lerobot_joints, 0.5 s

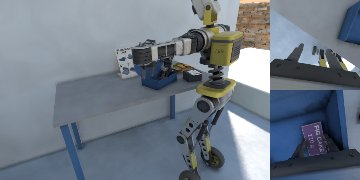R joints 84 23 -116 100 64 -62 88, 436 -76 22, 23 0 -97, 0 -100 0, 55. L joints 93 83 -95 143 80 -83 61, 303 277 183, 17 0 -99, 0 -100 0, 70. Torso joints 443. Base. Camera -431 1036 575, 69 -59 -42, -68 -73 -8
{"right_j1.pos": 84.1, "right_j2.pos": 23.3, "right_j3.pos": -116.3, "right_j4.pos": 99.9, "right_j5.pos": 64.0, "right_j6.pos": -61.7, "right_j7.pos": 87.7, "right_grip.pos": 50, "left_j1.pos": 92.6, "left_j2.pos": 83.2, "left_j3.pos": -94.9, "left_j4.pos": 143.0, "left_j5.pos": 79.7, "left_j6.pos": -83.4, "left_j7.pos": 60.7, "left_grip.pos": 64, "t1.pos": 443.4, "forward.pos": 0.0, "left.pos": 0.0, "turn_left.pos": 0.0}

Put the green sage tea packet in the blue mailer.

{"right_j1.pos": 83.9, "right_j2.pos": 22.8, "right_j3.pos": -116.2, "right_j4.pos": 99.5, "right_j5.pos": 63.9, "right_j6.pos": -61.8, "right_j7.pos": 87.8, "right_grip.pos": 64, "left_j1.pos": 92.6, "left_j2.pos": 83.2, "left_j3.pos": -94.9, "left_j4.pos": 143.0, "left_j5.pos": 79.7, "left_j6.pos": -83.4, "left_j7.pos": 60.7, "left_grip.pos": 64, "t1.pos": 443.3, "forward.pos": 0.0, "left.pos": 0.0, "turn_left.pos": 0.0}
